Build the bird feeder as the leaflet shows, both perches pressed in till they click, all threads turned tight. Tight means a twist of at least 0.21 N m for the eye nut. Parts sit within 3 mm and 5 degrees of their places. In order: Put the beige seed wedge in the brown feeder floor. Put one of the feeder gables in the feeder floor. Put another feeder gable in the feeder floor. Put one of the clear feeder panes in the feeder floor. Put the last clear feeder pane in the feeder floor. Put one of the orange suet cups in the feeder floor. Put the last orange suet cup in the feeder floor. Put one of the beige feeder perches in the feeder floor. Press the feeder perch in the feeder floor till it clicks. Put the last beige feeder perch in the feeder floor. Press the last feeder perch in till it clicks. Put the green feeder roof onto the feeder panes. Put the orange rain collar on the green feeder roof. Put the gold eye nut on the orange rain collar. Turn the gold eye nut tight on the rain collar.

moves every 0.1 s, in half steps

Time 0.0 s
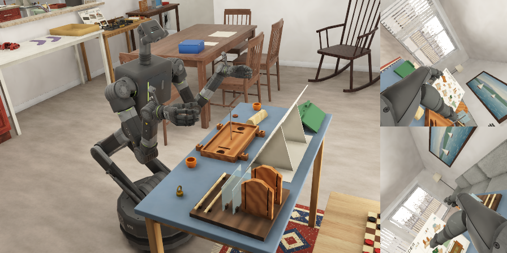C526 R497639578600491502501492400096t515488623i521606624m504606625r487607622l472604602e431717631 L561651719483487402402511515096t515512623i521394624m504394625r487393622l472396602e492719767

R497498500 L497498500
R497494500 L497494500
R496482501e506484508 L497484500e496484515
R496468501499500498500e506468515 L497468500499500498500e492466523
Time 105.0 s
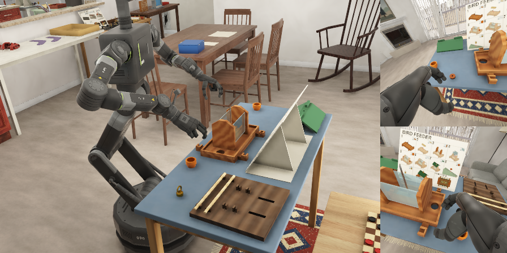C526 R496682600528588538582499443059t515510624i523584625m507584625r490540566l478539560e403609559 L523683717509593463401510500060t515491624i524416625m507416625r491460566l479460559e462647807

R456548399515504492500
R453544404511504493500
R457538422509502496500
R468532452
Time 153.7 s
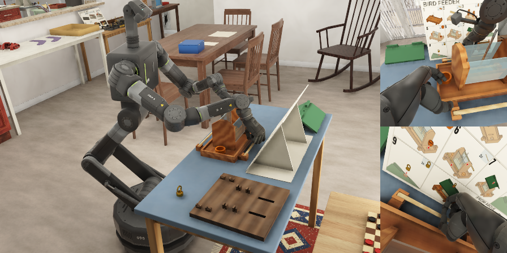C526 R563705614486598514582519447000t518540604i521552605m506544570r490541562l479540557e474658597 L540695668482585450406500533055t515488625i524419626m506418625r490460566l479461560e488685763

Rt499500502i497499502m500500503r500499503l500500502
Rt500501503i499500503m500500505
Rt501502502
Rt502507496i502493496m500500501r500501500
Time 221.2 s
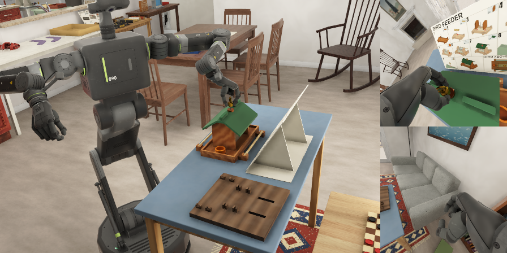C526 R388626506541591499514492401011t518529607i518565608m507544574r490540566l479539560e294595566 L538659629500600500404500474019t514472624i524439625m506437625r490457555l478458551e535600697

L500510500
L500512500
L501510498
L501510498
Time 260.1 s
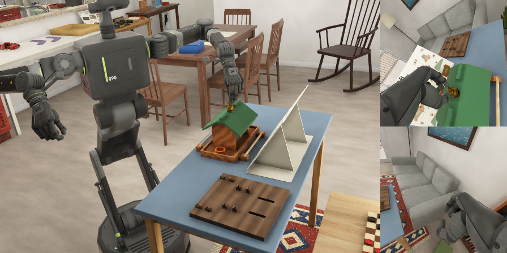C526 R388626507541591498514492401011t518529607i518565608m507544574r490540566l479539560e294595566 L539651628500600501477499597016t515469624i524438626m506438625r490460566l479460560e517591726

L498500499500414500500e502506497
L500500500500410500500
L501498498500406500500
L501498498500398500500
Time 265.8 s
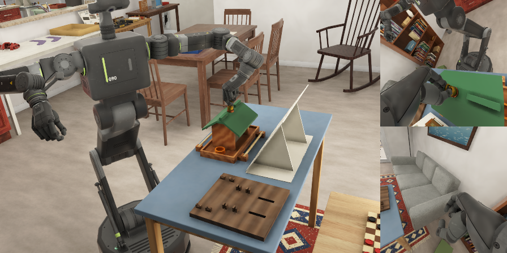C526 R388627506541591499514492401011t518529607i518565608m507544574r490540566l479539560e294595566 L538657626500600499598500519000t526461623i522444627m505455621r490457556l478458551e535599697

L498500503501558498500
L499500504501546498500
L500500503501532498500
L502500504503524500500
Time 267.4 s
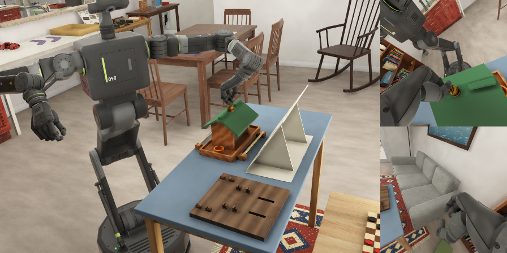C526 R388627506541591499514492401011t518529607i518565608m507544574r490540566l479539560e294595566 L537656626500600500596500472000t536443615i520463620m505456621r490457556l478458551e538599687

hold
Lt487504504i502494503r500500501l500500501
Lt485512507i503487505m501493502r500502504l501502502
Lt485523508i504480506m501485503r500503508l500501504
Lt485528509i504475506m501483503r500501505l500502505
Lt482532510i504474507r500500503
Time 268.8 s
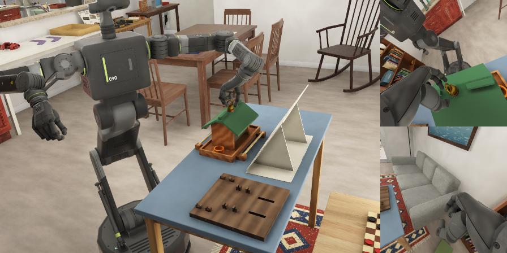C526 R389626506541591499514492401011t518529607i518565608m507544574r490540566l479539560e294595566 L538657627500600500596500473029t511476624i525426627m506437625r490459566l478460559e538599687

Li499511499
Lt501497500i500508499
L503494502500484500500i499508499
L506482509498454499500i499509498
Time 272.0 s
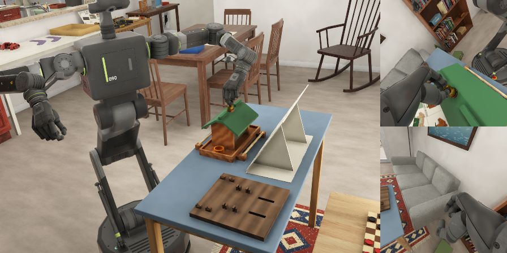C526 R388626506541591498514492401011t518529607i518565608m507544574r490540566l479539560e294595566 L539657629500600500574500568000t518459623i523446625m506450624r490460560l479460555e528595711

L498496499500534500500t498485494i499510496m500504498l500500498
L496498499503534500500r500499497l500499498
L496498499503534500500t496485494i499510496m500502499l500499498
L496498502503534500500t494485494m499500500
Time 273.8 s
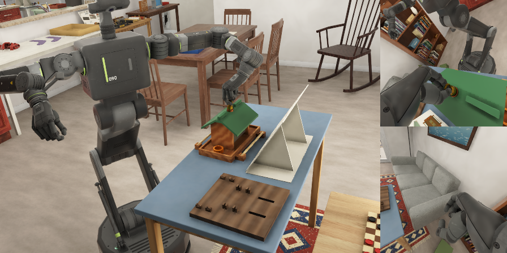C526 R388626506541591499514492401011t518529607i518565608m507544574r490540566l479539560e294595566 L538657628499600498595501530000t525459623i523442625m506448623r490458558l478459552e533598701

Lt489516502i501489500m500484503r500502507l500501504
Lt489515501i501489500r500500504
Lt492509500i501493501r500500502l500500502
Lt499502500i500499500m500499500
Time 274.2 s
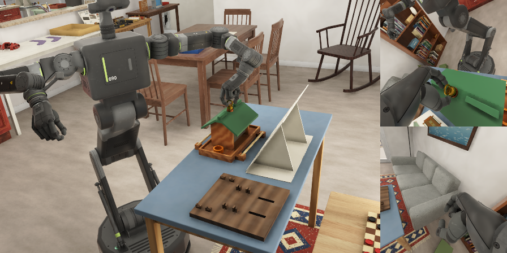C526 R388626506541591498514492401011t518529607i518565608m507544574r490540566l479539560e294595566 L538657628500600499596501529030t513477624i524430625m506432625r490460565l478460557e533598701

Lt502498500i500502500
Ll500500501
hold
Lt501499500
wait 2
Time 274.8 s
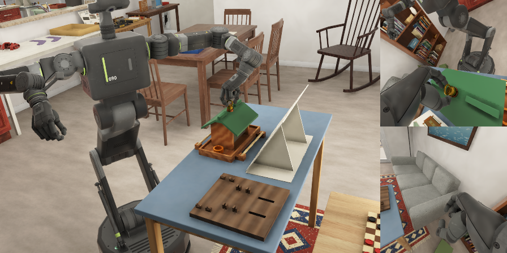C526 R388626506541591499514492401011t518529607i518565608m507544574r490540566l479539560e294595566 L538657628500600499596501529028t515475624i524432625m506432625r490459566l478460559e533598701

L501484498
L497470500
L479456509
L458454521
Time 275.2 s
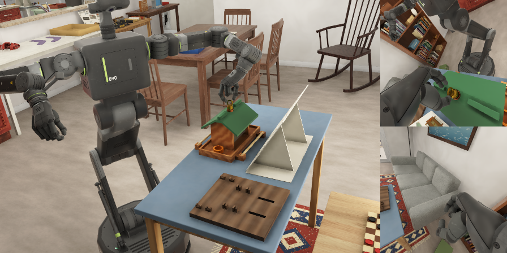C526 R388626506541591499514492401011t518529607i518565608m507544574r490540566l479539560e294595566 L536651629500600499596500529028t515475624i524432625m506432625r490459566l478460559e533597703

L434456533
L416460540
L408462542
L409462540
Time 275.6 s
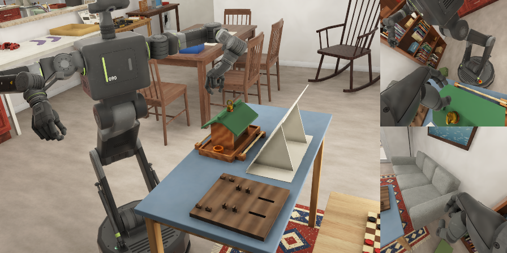C526 R388626506541591499514492401011t518529607i518565608m507544574r490540566l479539560e294595566 L520643637501600499596500529028t515475624i524432625m506432625r490459566l478460559e527594714

L415464539
L424470536
L444476529
L461482519e480500520
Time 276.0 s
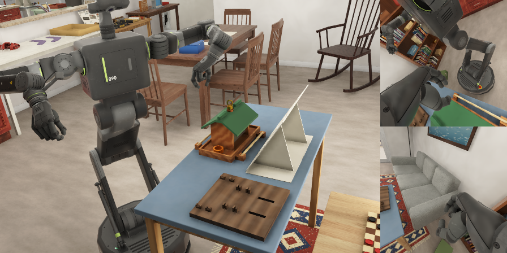C526 R388626507541591498514492401011t518529607i518565608m507544574r490540566l479539560e294595566 L506638644501600499596500529028t515475624i524432625m506432625r490459566l478460559e520591723

L481488509e490504510
Le498508503
hold
hold
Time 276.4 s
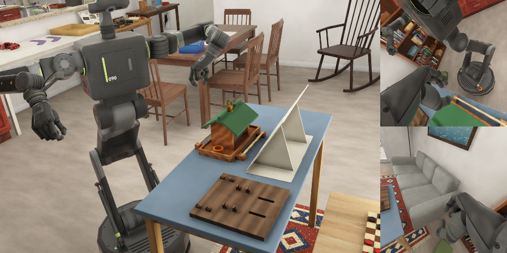C526 R388626506541591498514492401011t518529607i518565608m507544574r490540566l479539560e294595566 L505637645500600499596500529028t515475624i524432625m506432625r490459566l478460559e518592724

hold
hold
hold
hold
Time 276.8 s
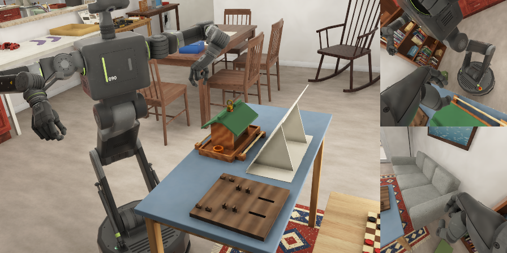C526 R388626507541591498514492401011t518529607i518565608m507544574r490540566l479539560e294595566 L505637645500600499596501529028t515475624i524432625m506432625r490459566l478460559e518592724

hold
hold
hold
hold
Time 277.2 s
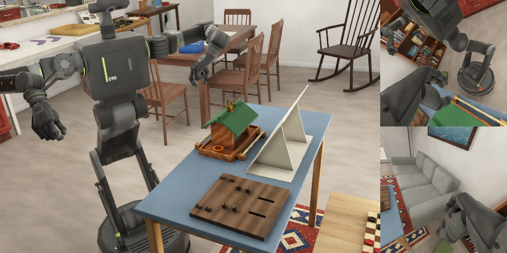C526 R388626506541591498514492401011t518529607i518565608m507544574r490540566l479539560e294595566 L505637645500600499596501529028t515475624i524432625m506432625r490459566l478460559e518592724

done
